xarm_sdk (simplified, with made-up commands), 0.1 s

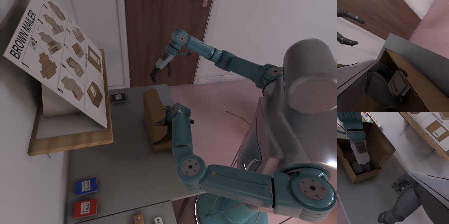R 589 -341 163, -4 -4 -100, 70 71 -5, 74, tips 15 3 124, 21 92 125, 4 92 125. L 548 -141 22, 28 15 -95, -47 88 0, 50, tips 15 -14 124, 21 -78 125, 4 -80 125. Base. Camera 446 498 822, 7 -67 -73, -98 -20 9
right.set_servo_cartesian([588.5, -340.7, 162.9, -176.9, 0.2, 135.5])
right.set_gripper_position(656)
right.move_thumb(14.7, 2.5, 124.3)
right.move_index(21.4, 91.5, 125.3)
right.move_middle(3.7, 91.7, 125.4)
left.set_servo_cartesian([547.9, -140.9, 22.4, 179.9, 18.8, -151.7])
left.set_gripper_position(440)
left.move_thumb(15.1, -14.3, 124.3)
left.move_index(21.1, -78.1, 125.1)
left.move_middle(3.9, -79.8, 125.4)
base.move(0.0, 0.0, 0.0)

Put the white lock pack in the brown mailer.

right.set_gripper_position(660)
right.move_thumb(14.7, 2.2, 124.3)
right.move_index(21.3, 91.7, 125.2)
right.move_middle(3.7, 91.9, 125.4)
left.set_servo_cartesian([547.8, -140.9, 22.5, 179.9, 18.8, -151.7])
left.set_gripper_position(461)
left.move_thumb(15.2, -13.9, 124.2)
left.move_index(21.1, -80.2, 125.1)
left.move_middle(3.9, -81.8, 125.4)
base.move(0.0, -0.2, 0.0)
